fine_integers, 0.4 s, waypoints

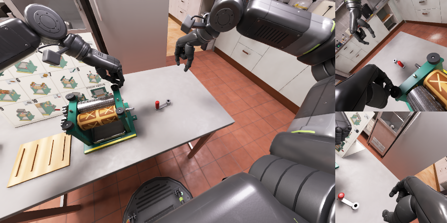R 506 -279 1009, -1 0 -100, 99 16 -1, 21, tips 15 22 124, 15 72 125, 6 44 74, -10 40 66, -21 39 59. L 538 -9 953, 1 -1 -100, 14 99 -1, 0, tips 8 -59 111, 17 -56 122, 7 -46 62, -10 -43 56, -22 -42 51. Base. Camera 146 -39 1263, 52 -28 -80, -40 -91 6
50584,-27925,100909,-20274,-23873,33,2057,1474,2196,12424,1523,7152,12531,617,4354,7397,-1023,3996,6573,-2115,3943,5918,53823,-866,95333,2232,31270,-161,0,835,-5894,11098,1682,-5609,12223,682,-4637,6249,-1011,-4279,5596,-2189,-4193,5098,0,0,0

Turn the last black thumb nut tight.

50380,-27633,101130,-20285,-23899,20,2052,1465,2147,12478,1508,7122,12530,608,4362,7416,-1038,4014,6586,-2076,3934,5910,53621,41,95525,2232,31291,-73,0,1917,-7275,10387,2470,-1808,9754,681,-4526,6310,-1023,-4298,5557,-2151,-4198,5115,-19,-27,7
